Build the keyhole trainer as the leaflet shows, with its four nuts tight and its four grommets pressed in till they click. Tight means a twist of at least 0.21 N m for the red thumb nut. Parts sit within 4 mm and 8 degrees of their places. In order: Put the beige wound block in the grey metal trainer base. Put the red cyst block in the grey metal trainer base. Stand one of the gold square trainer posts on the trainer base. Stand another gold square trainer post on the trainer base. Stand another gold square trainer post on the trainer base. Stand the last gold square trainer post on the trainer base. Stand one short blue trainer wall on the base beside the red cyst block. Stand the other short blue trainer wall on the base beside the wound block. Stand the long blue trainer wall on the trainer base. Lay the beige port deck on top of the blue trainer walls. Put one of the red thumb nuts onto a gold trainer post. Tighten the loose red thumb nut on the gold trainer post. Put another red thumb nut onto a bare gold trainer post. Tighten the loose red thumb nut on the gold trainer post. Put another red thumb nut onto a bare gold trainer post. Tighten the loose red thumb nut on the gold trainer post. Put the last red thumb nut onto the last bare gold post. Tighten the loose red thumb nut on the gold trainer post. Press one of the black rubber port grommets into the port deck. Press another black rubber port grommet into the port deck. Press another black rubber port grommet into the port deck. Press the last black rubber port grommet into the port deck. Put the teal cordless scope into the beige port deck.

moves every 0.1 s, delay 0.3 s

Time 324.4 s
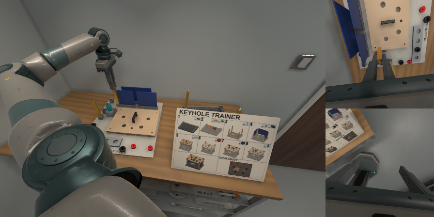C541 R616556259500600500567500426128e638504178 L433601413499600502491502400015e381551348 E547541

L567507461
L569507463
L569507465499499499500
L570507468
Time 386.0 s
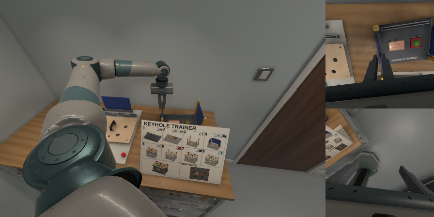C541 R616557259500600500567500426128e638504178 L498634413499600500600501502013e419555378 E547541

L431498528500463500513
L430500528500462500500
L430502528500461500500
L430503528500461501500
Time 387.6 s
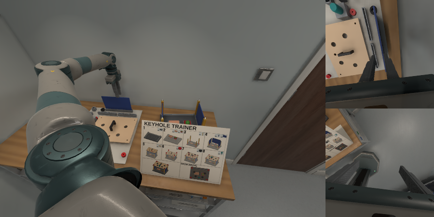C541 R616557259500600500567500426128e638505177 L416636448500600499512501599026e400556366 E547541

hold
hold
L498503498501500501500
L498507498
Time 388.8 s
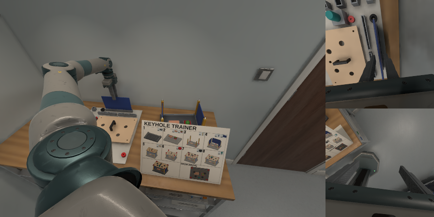C541 R616557259500600500567500426128e638505177 L411645450499600500510500599026e402558367 E547541

hold
hold
hold
L500499498500500500474
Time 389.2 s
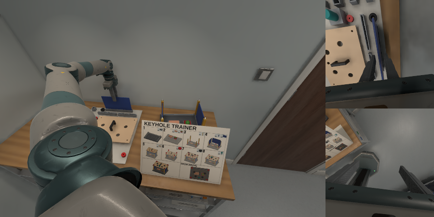C541 R616557259500600500567500426128e638505177 L411648450499600500510500599026e402558368 E547541

hold
hold
hold
hold
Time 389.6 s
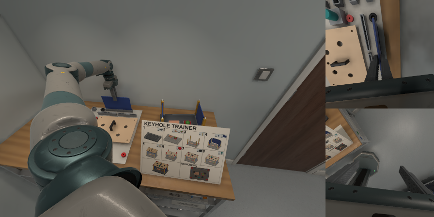C541 R616557259500600500567500426128e638505177 L411648450499600500510500599004e402558368 E547541

hold
L500490499
L500481499
L500472499
L501466498
L506458497
L513450496
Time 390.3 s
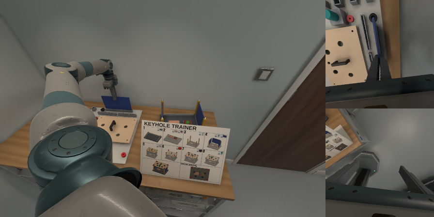C541 R616557259500600500567500426128e638505177 L411645450499600500510500599004e402557367 E547541

L525445495
L538445494500499500500
L549449492
L557454491500499500500
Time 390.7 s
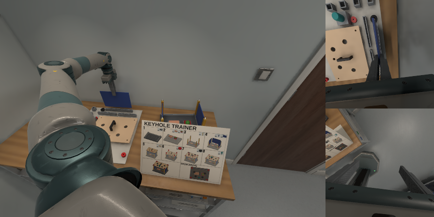C541 R616557259500600500567500426128e639505177 L413632450499600500510500599004e399555366 E547541

L563461490500499500500
L566466489
L568471489500498500500
L570474489
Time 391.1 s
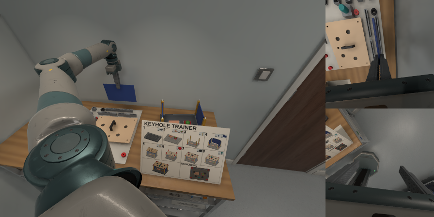C541 R616557259500600500567500426128e638505177 L429616448499600500509500600004e402553367 E547541

Re500500503 L571477488e532494519
L572478488500499499500
L572479488500499499500
L572481488
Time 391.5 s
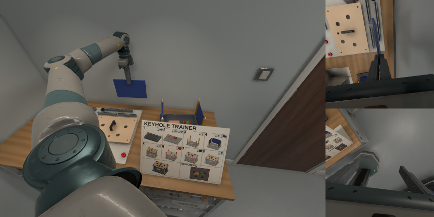C541 R616557259500600500567500426128e638504177 L450608445499600500508500600004e409552372 E547541

L573483488500499500500
L573484488500499500500
L574485488500498500500
L573485488
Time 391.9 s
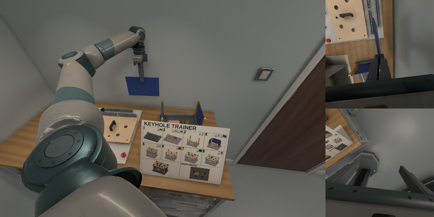C541 R616557259500600500567500426128e638504177 L473602442499600500506500600004e421550378 E547541

L574487488
L573489488500499499500e559491514
L573493488
L572497489
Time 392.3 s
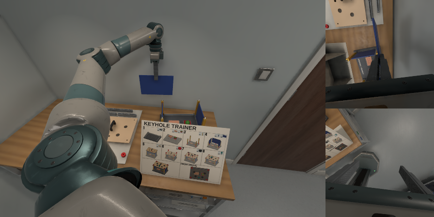C541 R616557259500600500567500426128e638504177 L496597438499600500505500600004e437549383 E547541

L564508490501499500500
L554521491501498500500
L537539493
L523554495
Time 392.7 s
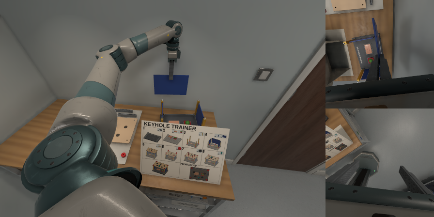C541 R616558259500600500567500426128e638505177 L520596435499600500504500600004e455547386 E547541

L511564497500499499500
L504569498
L501570498
L499567498
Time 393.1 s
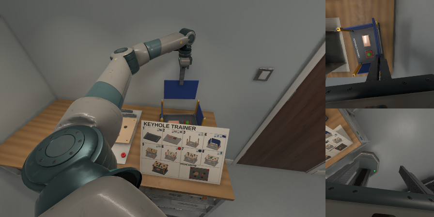C541 R616558259500600500567500426128e637504177 L532609434499600500502500600004e461554387 E547541

L499556498
L499543498
L499526499
hold
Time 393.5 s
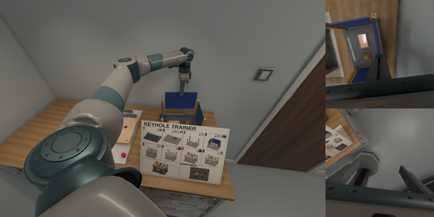C541 R616558259500600500567500426128e638505177 L532632433499600500502500600004e461564386 E547541

hold
hold
L500499498
hold
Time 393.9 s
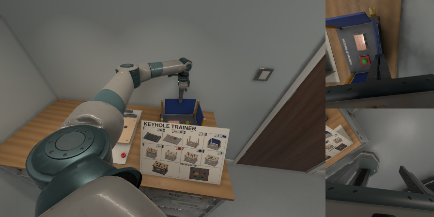C541 R616558259500600500567500426128e638505177 L532641433499600500502500600004e461567386 E547541

hold
L500499499500499500500
L500501499
L500502499
L500504499
L499505499
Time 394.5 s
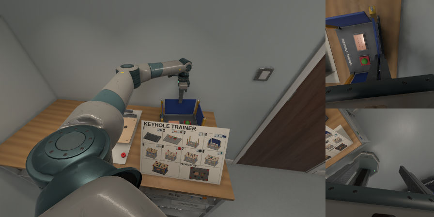C541 R616558259500600500567500426128e638505177 L532641433499600500501500600004e462567386 E547541

L499506499
L499507498
L499508498
L500508498
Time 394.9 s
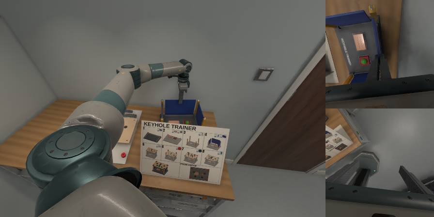C541 R616558259500600500567500426128e638505177 L532643434499600500501500600004e462568386 E547541

L500506499
hold
L499501499500499500500
hold
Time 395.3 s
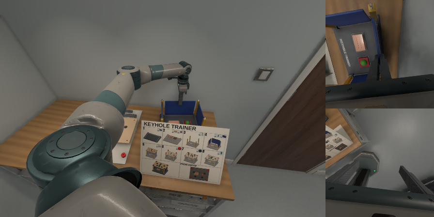C541 R616558259500600500567500426128e638505177 L532646433499600500501500600004e462569386 E547541

hold
hold
L499501499500500500510
L499501499500500500508
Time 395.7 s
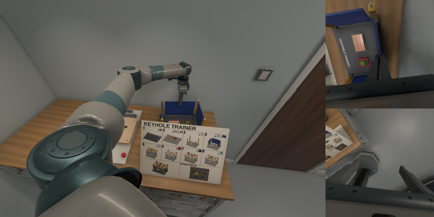C541 R616558259500600500567500426128e638505178 L532646434499600500501500600004e462569386 E547541

hold
L500498498
hold
hold
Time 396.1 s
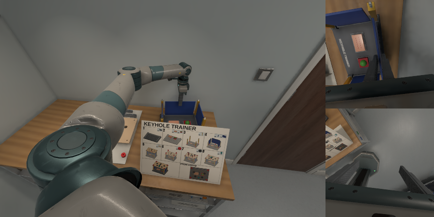C541 R616558259500600500567500426128e638505177 L532647434499600500501500600012e462569385 E547541

hold
hold
L499489499
L499479499e500489501
L499468499e500484502
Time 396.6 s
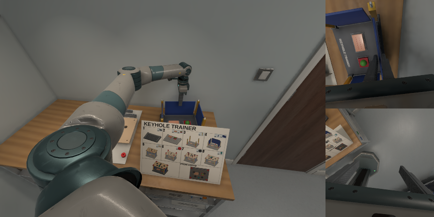C541 R616558259500600500567500426128e638505177 L532647434499600500501500600012e462569386 E547541

L497463498
L486464494500503500500
L471468490500507500500
L453477486500514500500
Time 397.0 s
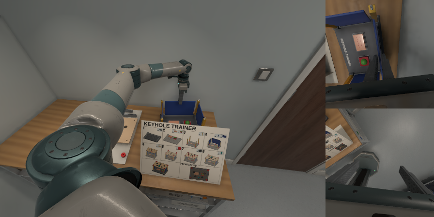C541 R616557259500600500567500426128e638504177 L532640434500600500501500600012e461565386 E547541

L440485482500521500500
L432493479499527500500
L429498478499530500524
L428502478499531500500
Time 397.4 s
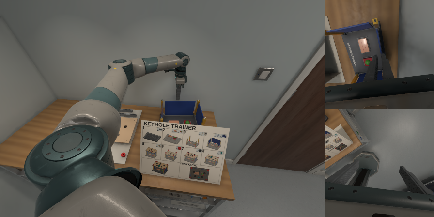C541 R616557259500600500567500426128e637504177 L523631431500600501510499599012e447561385 E547541

L428505478499532500500
L428506478499532501500
L428508477499532501500
L429509477499532500500
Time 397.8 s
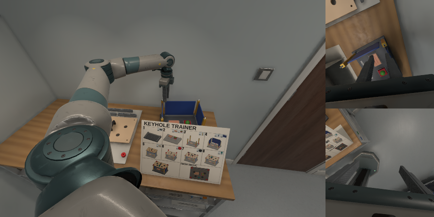C541 R616557259500600500567500426128e638504177 L501630425500600501541499591036e425559380 E547541

L429511478499532500500
L429512478500532500500
L429513478500532500500
L430513478500532500500
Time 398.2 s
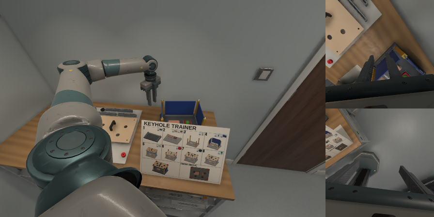C541 R616557259500600500567500426128e638504178 L478633418500600500571500571036e405557370 E547541

L430515478500532500500e458486462
L430517478500532501500e462487462
L431518479500532500500e466489463
L431520479499531500500
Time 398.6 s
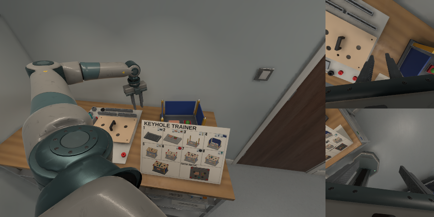C541 R616557259500600500567500426128e638504178 L455638412500600500591500542036e389552357 E547541

L433523479499529500500
L436527480500522500500
L442530482500515501500
L456531486500509501500
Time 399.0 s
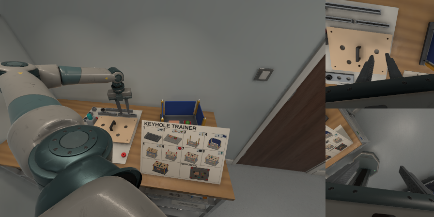C541 R616557259500600500567500426128e639505178 L433645406500600500600500508036e378549345 E547541

L470528490
L484519494
L493510497501500500500
L498503498
